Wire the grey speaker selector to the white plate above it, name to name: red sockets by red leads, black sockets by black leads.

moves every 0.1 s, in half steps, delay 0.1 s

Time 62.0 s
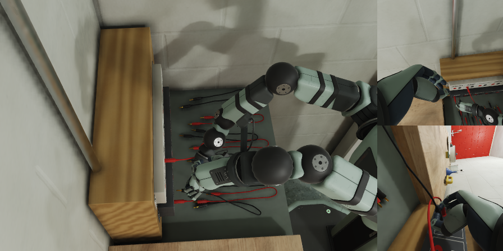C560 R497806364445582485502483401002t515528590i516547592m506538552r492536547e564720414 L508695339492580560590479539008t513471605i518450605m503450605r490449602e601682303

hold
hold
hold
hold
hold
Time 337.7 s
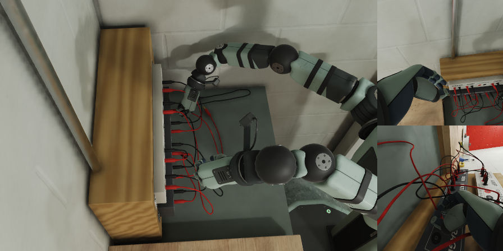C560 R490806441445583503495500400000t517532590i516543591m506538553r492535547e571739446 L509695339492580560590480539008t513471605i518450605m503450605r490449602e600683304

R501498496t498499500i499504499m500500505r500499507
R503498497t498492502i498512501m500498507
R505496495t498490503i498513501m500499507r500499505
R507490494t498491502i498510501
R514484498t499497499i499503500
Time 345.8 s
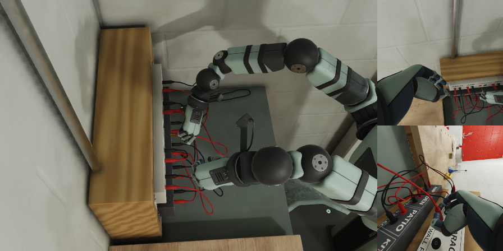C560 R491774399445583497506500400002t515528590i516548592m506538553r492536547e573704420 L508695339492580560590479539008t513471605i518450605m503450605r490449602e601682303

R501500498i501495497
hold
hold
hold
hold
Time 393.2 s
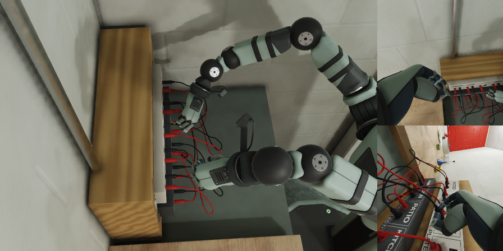C560 R491773407444582490492483402001t514529590i515548592m506538553r492536547e582707443 L508695339492580560590479539008t513471605i518450605m503450605r490449602e601683304

R491508498t501505498i500495497
hold
hold
R503498497t501505498
hold
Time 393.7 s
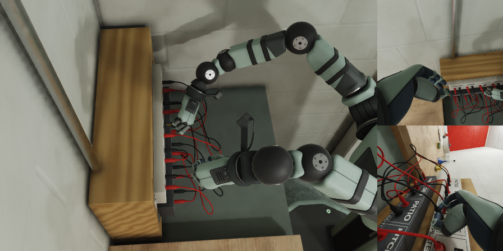C560 R488775407444582490492482402002t514529590i515548592m506538553r492536547e579711442 L508695339492580560590479539008t513471605i518450605m503450605r490449602e601683304

hold
hold
hold
hold
hold
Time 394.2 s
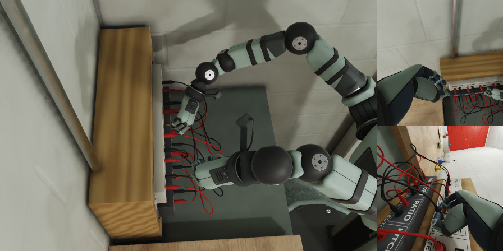C560 R488775407444582490492483402002t514529590i515548592m506538553r492536547e578711442 L508695339492580560590479539008t513471605i518450605m503450605r490449602e601683304

hold
hold
hold
hold
hold
R503496497494498491500
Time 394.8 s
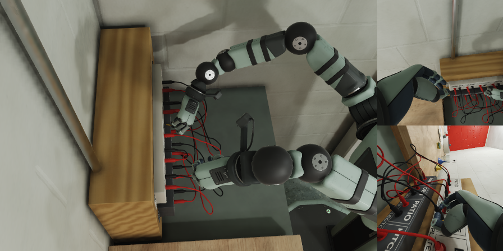C560 R488775407444582490492483402002t514529590i515548592m506538553r492536547e578711442 L508695339492580560590479539008t513471605i518450605m503450605r490449602e601683304

R503494495485498483500
R500492494483498482500
R500494494485498483500
R503496495491498490500
hold
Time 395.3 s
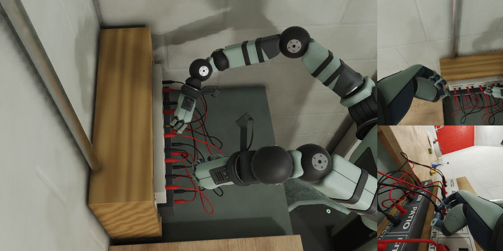C560 R488775406456587479491472404002t514529590i515548592m506538553r492536547e576717444 L508695340492580560590479539008t513471605i518450605m503450605r490449602e601683304

hold
R504496499500500500500
hold
hold
R503498497
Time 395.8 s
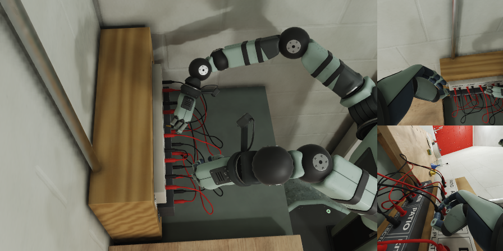C560 R488774406456587478491471405002t514529590i515548592m506538553r492536547e576718444 L508695339492580560590479539008t513471605i518450605m503450605r490449602e601683304

hold
R501498496
R499500496
R497502497
R493500496
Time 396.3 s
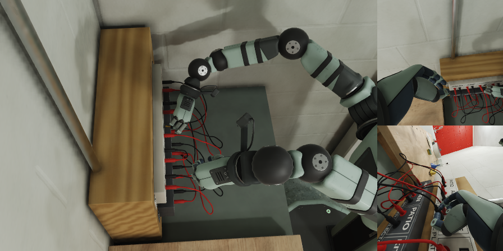C560 R488774405456587478491471405002t514529590i515548592m506538553r492536547e575719444 L508695339492580560590479539008t513471605i518450605m503450605r490449602e601683304

R491498496
R495498497
R503498497t501506498i502493496
Rt501507497i502492495
Rt501508497i501491495
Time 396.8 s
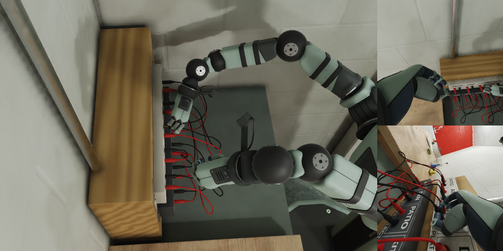C560 R486774405456587478491471405002t514529590i516548592m506538553r492536547e574721443 L508695340492580560590479539008t513471605i518450605m503450605r490449602e601683304

hold
hold
hold
Rt501506498i502494497
hold
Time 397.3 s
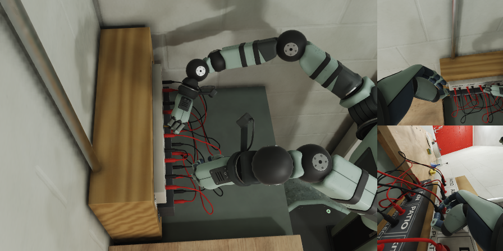C560 R486774405456587478491471405002t514529590i515548592m506538553r492536547e574720443 L508695339492580560590479539008t513471605i518450605m503450605r490449602e601683304

R499498498i501494497
R498496499
hold
hold
hold
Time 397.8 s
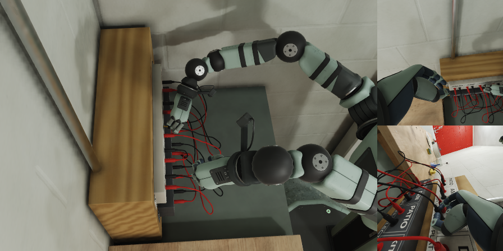C560 R486774405456587478491471405002t514529590i515548592m506538553r492536547e574721443 L508695339492580560590479539008t513471605i518450605m503450605r490449602e601683304

R501496502500500508500t501508496i502492495
R499494504498500517500t500506497i501493496
R501494504499502521500i501493496
R501494502499502521500t501508497i502491495
R498496501499500513500t501510496i502490494
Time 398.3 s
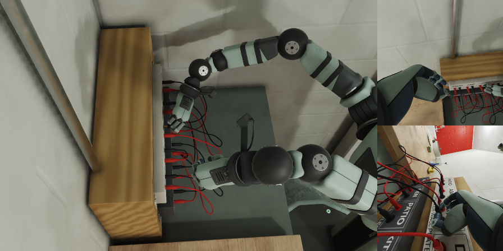C560 R485773406446581478494470405002t514528590i515548592m506538553r492536547e575720445 L508695339492580560590479539008t513471605i518450605m503450605r490449602e601683304

R495498497t502511495i502489493
R493498496t502512494i501488492
R489496497t502514493i503486491
R489498497
R491498498t501513494
